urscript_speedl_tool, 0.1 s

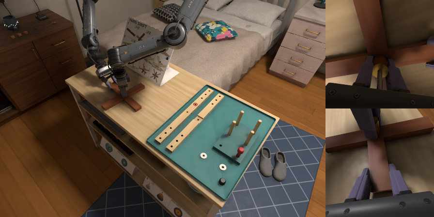R -301 805 933, 50 67 -55, -74 0 -67, 39. L -225 788 850, 0 100 0, -35 0 94, 29. Base. Camera 825, 0 74 68, 100 0 0

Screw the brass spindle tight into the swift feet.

speedl(in_tool([0.000, 0.000, 0.000, 0.00, 0.00, 0.00]), a=5) # right
rq_move(175) # right
speedl(in_tool([0.002, -0.004, 0.004, 0.00, 0.00, 0.00]), a=5) # left
rq_move(149) # left
set_base([0.000, 0.000, 0.00])
